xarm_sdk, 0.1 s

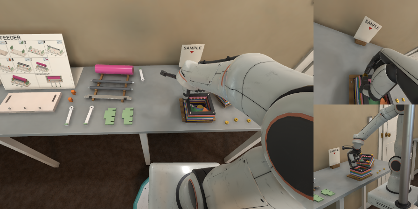R 516 -9 863, 1 0 -100, 87 -49 0, 2, tips 25 50 154, 26 82 156, 9 64 89, -15 61 79, -31 60 72. Base. Head 0 54. Camera 13 156 1473, 58 0 -81, 0 -100 0
arm.set_servo_cartesian([515.8, -8.7, 862.5, 179.7, -0.1, 60.6])
arm.set_gripper_position(12)
arm.move_thumb(24.8, 49.8, 154.1)
arm.move_index(25.6, 81.9, 156.2)
arm.move_middle(9.1, 64.2, 89.0)
arm.move_ring(-14.7, 61.2, 79.4)
arm.move_little(-31.3, 59.6, 72.3)
base.move(0.0, 0.0, 0.0)
head.move(-0.1, 54.4)

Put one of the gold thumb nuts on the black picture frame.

arm.set_servo_cartesian([515.5, -8.7, 859.0, 179.7, -0.1, 60.6])
arm.set_gripper_position(0)
arm.move_thumb(24.5, 54.3, 152.7)
arm.move_index(26.6, 76.2, 153.4)
arm.move_middle(9.2, 64.3, 89.0)
arm.move_ring(-15.1, 61.7, 79.0)
arm.move_little(-30.6, 59.5, 72.2)
